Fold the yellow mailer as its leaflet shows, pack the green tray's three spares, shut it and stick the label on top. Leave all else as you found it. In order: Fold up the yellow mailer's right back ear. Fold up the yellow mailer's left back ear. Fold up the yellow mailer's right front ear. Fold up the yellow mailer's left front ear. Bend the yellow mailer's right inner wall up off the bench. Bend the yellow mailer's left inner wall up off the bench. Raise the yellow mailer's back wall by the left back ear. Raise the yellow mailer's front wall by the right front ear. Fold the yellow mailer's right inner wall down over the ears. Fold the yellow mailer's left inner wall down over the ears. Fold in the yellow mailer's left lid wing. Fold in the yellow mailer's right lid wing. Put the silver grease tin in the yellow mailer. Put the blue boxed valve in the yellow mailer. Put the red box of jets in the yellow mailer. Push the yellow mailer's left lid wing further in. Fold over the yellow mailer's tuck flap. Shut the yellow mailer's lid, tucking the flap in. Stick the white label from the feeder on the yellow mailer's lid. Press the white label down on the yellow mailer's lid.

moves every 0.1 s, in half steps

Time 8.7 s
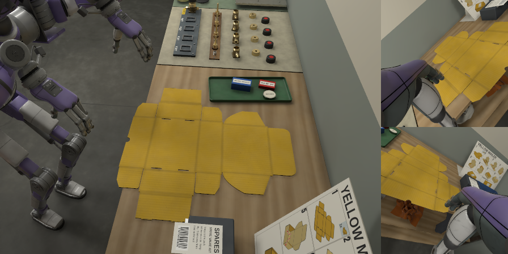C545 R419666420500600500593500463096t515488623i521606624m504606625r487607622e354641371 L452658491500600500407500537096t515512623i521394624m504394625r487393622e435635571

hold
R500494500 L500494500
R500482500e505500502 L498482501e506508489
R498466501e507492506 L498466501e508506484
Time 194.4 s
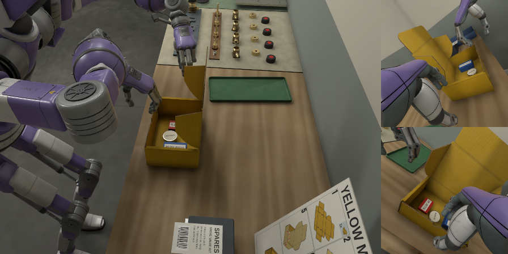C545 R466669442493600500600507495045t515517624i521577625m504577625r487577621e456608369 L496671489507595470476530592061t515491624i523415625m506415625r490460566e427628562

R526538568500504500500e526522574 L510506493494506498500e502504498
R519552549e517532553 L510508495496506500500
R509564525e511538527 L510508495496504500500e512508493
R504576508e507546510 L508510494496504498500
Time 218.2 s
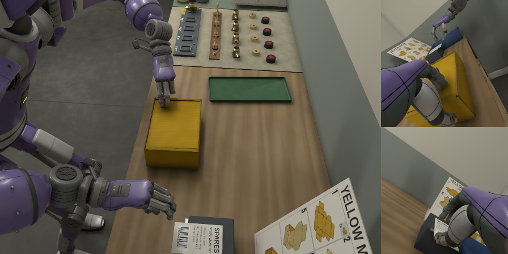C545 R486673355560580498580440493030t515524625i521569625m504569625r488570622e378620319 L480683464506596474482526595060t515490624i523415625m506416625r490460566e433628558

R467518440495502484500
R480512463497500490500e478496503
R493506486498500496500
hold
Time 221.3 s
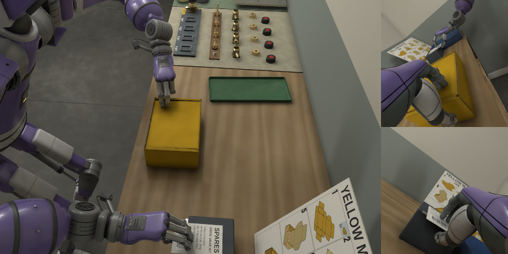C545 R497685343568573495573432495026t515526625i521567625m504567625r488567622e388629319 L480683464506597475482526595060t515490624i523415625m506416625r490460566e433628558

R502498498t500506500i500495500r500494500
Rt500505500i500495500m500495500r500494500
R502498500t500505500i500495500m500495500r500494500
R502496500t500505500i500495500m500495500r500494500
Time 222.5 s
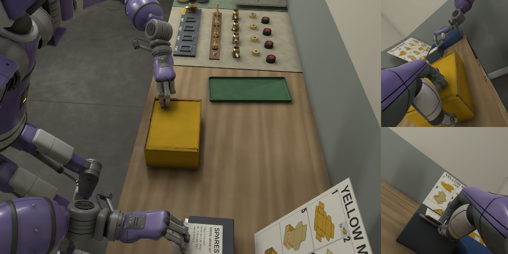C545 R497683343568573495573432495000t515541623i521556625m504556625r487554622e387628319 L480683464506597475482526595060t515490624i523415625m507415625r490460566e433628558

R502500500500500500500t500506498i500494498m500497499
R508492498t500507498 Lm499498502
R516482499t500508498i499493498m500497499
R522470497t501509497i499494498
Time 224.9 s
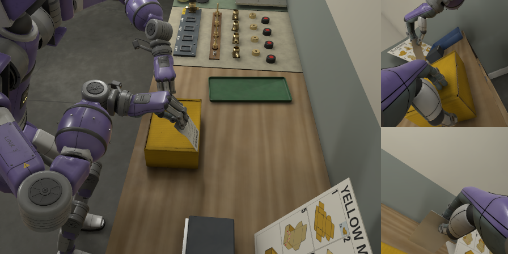C545 R495655413568573497572432489000t515542623i520552624m504553624r488551621e433642340 L480683464506597475482526595060t515490624i523415625m507416625r490460566e433628558

R482500605e584532607
R487500591502502500500e567524598
R492502568e544514575
R496500538 Lm499499501
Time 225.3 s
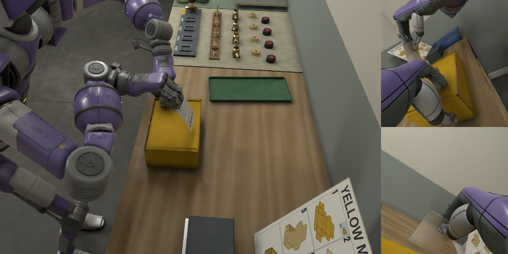C545 R492655431568573496572432488000t515542623i520552624m504553624r488551621e448647360 L480683464506597475482526595060t515490624i523415625m507415626r490460566e433628558

R499500512
hold
hold
R504516498
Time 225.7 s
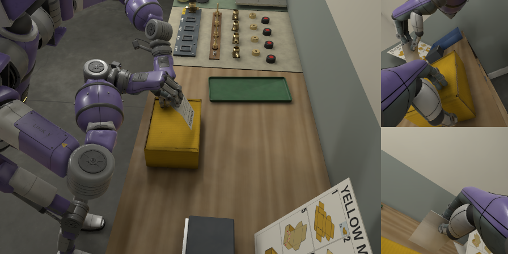C545 R492655432568573496572432488000t515542623i520552624m504553624r488551621e449647362 L480684464506597475482526595060t515490624i523415625m506415625r490460566e433628558

R504530498498498502500 Lm500499502
R502538498496496502500
R498536500
R488534501498498496500e492514498
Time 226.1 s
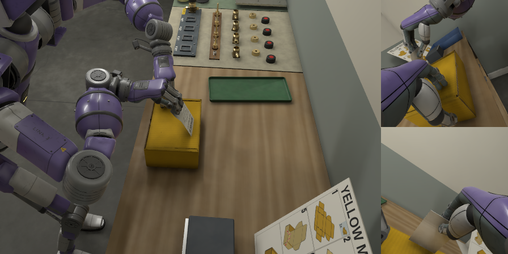C545 R492663431568573496572432491000t515542623i520552624m504553624r488551621e446651360 L480684464506597475482526595060t515490624i523415625m506416625r490460566e433628558

R476534501498500494500e494518502
R470534500500500492500t501512496i500491496 Lm501499502
R470536502501500490500e482540503
R476538503499500490500e472548502
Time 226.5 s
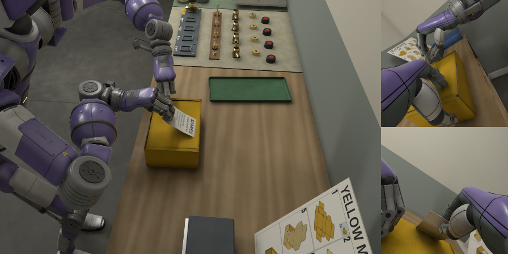C545 R486670432573568496568427491000t515541623i520552624m504553624r488551621e444656361 L480683464506597475482526595060t515490624i523415625m507415625r490460566e433628558

R480540501498500492500e466550500
R484536499500500494500e466548498
R490530499500500494500e468540498 Lm500499502
R496516500e480524499
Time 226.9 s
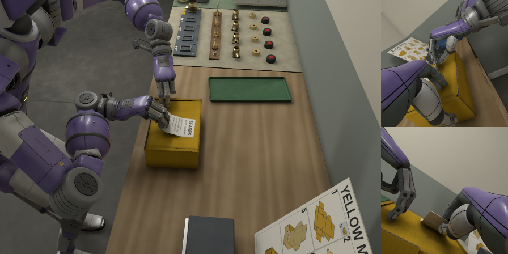C545 R483676432576564496564424491000t515541624i520552624m504553624r488551621e437666361 L480683464506597475482526595060t515490624i523415625m507415625r490460566e433628558

hold
hold
hold
R502502500
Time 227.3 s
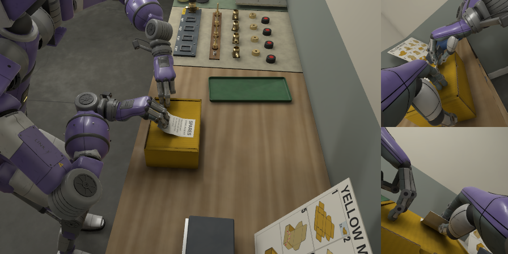C545 R483677432576564496564424491000t515541624i520552624m504553624r488551621e436667361 L480683464506597475482526595060t515490624i523415625m507416625r490460566e433628558

Rt501509497i500493497m500496498
Rt500503499i500498499m500499499 Lm500499501
Rt500499500i500501500m500501500
Rt500499500i500502500m500502500r500502500
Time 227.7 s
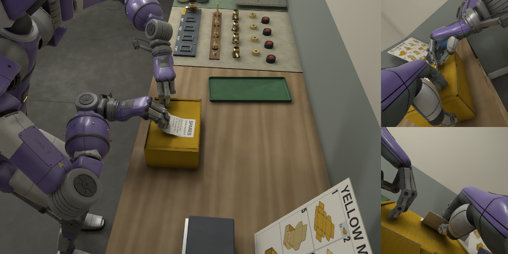C545 R483677432576564496564424491000t515541624i521553624m504554624r488551621e436667361 L480684464506597475482526595060t515490624i523415625m506415625r490460566e433628558

Rt500498500i500502500m500502500r500503500
Rt500497500i500502500m500503500r500504500
Rt500493500i500506500m500506500r500508500
Rt500489500i500508501m500508501r500509501
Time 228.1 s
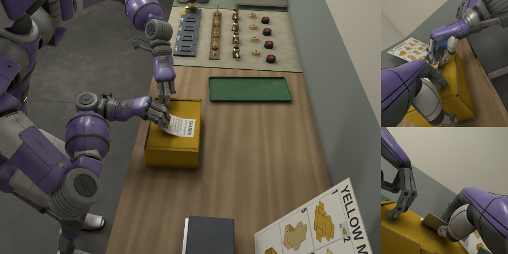C545 R483677432576564496564424491007t515536624i521557624m504558624r488557620e436667361 L480684464506597475482526595060t515490624i523415625m506415625r490460566e433628558

Rt500488500i500508501r500509501
Rt500490500m500504501
R498500500500498502500 Lm499499502
R492498498497494510500i500501500e489502487
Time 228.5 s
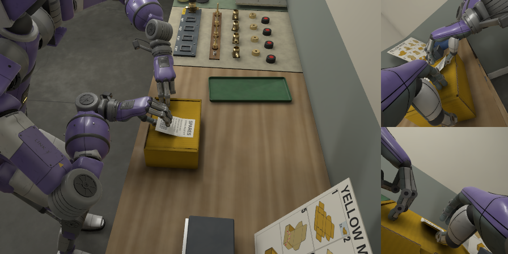C545 R483677432576565496565424492023t515526624i521564625m504563625r488564622e436667360 L480684464506597475482526595060t515490624i523415625m507415625r490460566e433628558

R486498497497488520500t500498501m500501500r500501500e481504479
R486498501496482528500t500499501e487494475
R494498506496480530500t500500501e499480478 Lm499501502
R501498512496480530500
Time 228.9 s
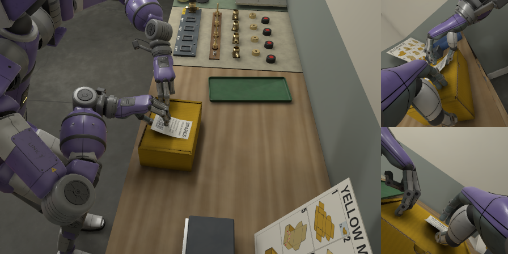C545 R480677433562579503579438503024t515525625i521564625m504564625r488565622e434666356 L480684464506597475482526595061t515490624i523415625m507414626r490460566e433628558

R507498512496480532500t500502500
R508498508494478532500 Lm499502501
R504500500494478530500t500503500e509456474 Lm499503501
R498502492492478528500
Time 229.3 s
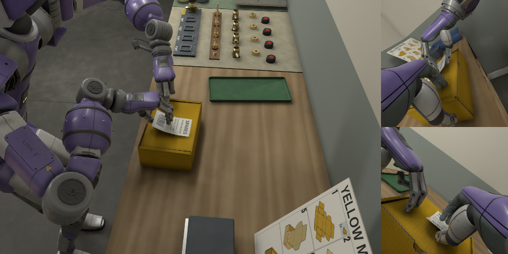C545 R480677434542590507589457518022t515528625i521564625m504564625r488565622e436658352 L480684464506597474482526595061t515490624i523415625m507414626r490460566e433628558

R493502488490476528500t500502500
R485502487490476528500t500502500 Lm499503501
R481504487490476528500 Lm499504501
R481506489490478528500
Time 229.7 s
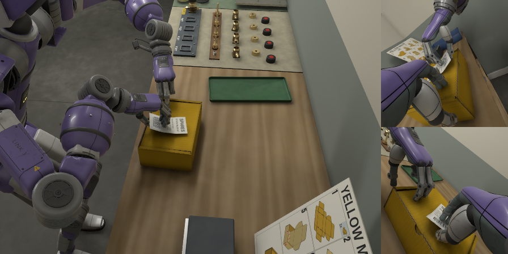C545 R476678432524597506590475535020t515530625i521564625m504564625r488565622e435650345 L480684464506597474482526595061t515490624i523415625m506414625r490460566e433628558

R485504489490478528500
R492504494490478528500 Lm499505501
R500506496491478526500
R502510500493484520500t499500499
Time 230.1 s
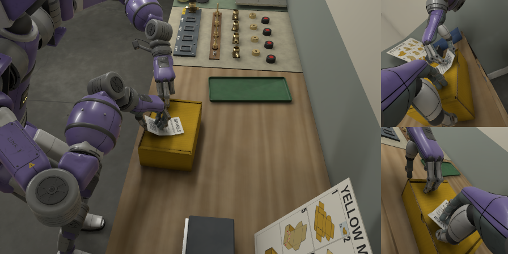C545 R473679430503600501585497552019t515530625i521564625m504564625r488565622e436644343 L480684464506597474482526595061t515490624i523415625m506414625r490460566e433628558

R504510502493488514500
R506512500493490512500
R506512500493492510500t499499500 Lm499506501
R506512500493492510500
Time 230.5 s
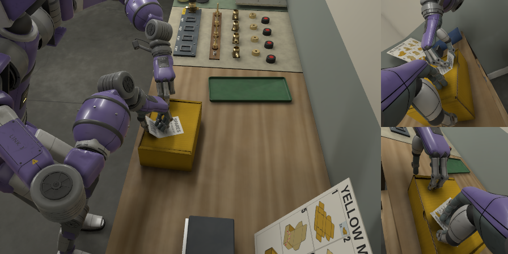C545 R474681430495600496581506558020t514529624i521563625m504564625r488565622e438643345 L480684464506597475482526595060t515490624i523415625m506414626r490460566e433628558

R506512498493492510500
R516512497t501500500r500498500e508492504
R530512496t501505499i500499500r500495500
R540512494t500511498i500498500m500499500 Lm499507500
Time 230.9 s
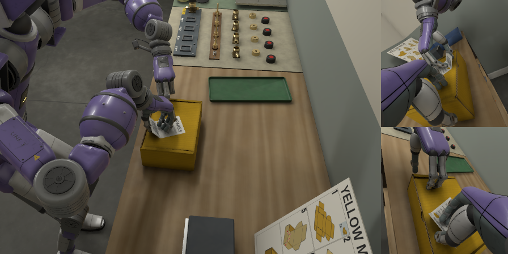C545 R478681430492599494579510560020t516527624i521561624m504563624r488562622e440641346 L480683464506597475482526595061t515490624i523415625m505414626r490460566e433628558

R544510494t500517496i500496499m500498500
R544510496t501517496i500496499
R544510498t501513497 Lm501506500
R544508498t501506499i500499500r500499500
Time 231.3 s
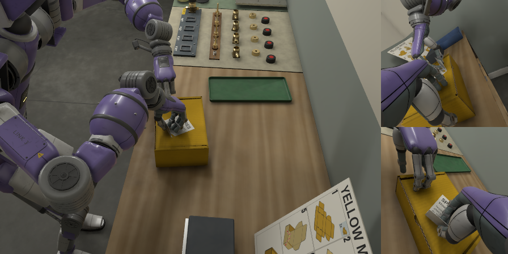C545 R486681429492599494579511560003t518542621i521557623m504561624r488560622e442640348 L480684464506597475481526595059t515490624i523415625m504417625r490460566e433628558

R546512497t497491503i500507502m500503501r499505500 Lm502504501
R544506494t495485504i500508502
R544506492t493486503i500509502m499506502 Lm502506501
R543506490t490490501i500509502r500502500 Lm502506500
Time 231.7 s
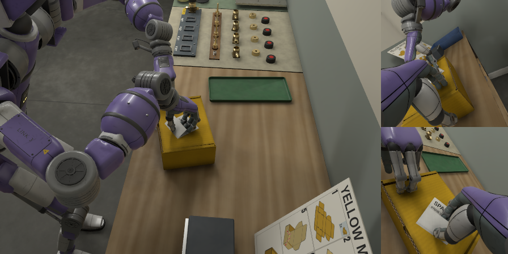C545 R494681429491599494579511560018t521529625i521560624m504562624r487565622e445640351 L480684464506597475482526595061t515490624i523415625m505412626r490460566e433628558

R536508492t489492500i501509502m499505502 Lm502509500
R525508491t488496500i501509502m500505502
Rt487498499i501509502 Lm501510499
R506510494t488500499m500505502 Lm501511499
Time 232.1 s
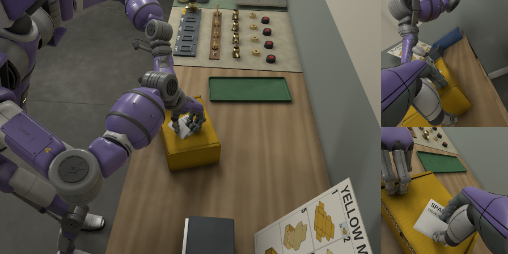C545 R498680429491599494579510560024t519524625i521563625m504564625r487565622e446640352 L480684464506597475482526595061t515490624i523415625m507413626r490460566e433628558

Rt487501499i500508502
R506508494t487503499 Lm500511499
R506502494t488504499i500509503
R506496494t488505498m500504502 Lm500511500
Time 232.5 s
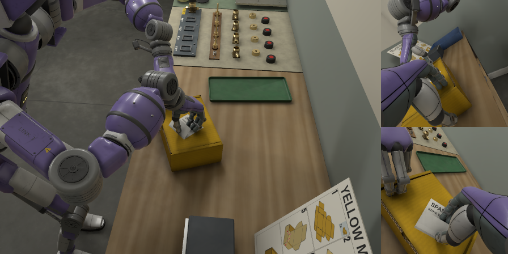C545 R498680429491599494579510560026t514526625i521567626m504567626r487565622e446640352 L480684464506597475482526595060t515490624i523415625m507415625r490460566e434628558

R498494496500500498500 Lm500510500
R490490495502500494500t492504498m500498500e489492483
R484492495504500492500i500497499m500497499 Lm499510500
R480494495507500490500t498502500i500494498m500497499
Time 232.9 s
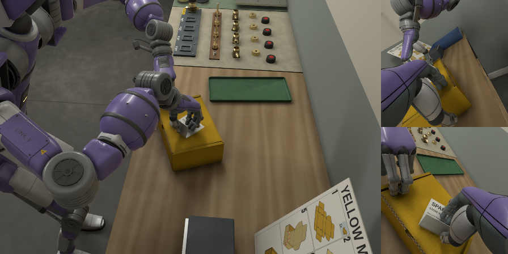C545 R495678428496600497580506560023t506530623i521570627m504566626r487565622e444639350 L480684464506597475482526595060t515490624i523415625m507416625r490460566e434628558

R478498499506500492500t507500501i500494498m500498499
R482498499504500492500t509499501i500496499
R490498501
hold
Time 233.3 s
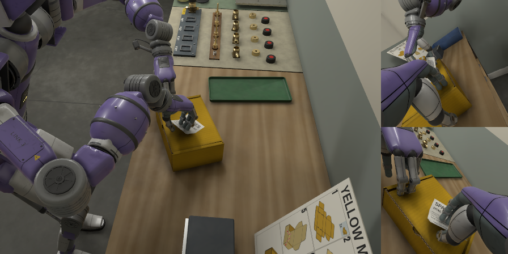C545 R492677428500600499580500560021t514529624i521564626m504565625r487565622e440640346 L480684464506597475482526595060t515490624i523415625m506416625r490460566e434628558

hold
hold
hold
R498500498506500492500
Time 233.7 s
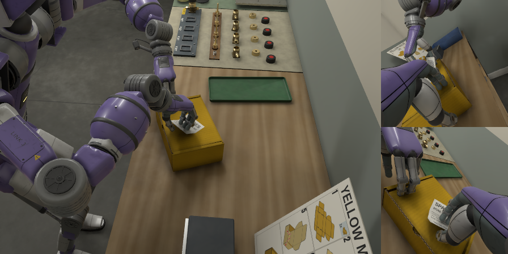C545 R492677428501600500580499560021t514529624i521564626m504565625r487565622e441640346 L480684464506597475482526595060t515490624i523415625m507416625r490460566e434628558

R496498496513500483500
R494496494517500479500 Lm499509500
R494494496519500477500
R492496496519500475500
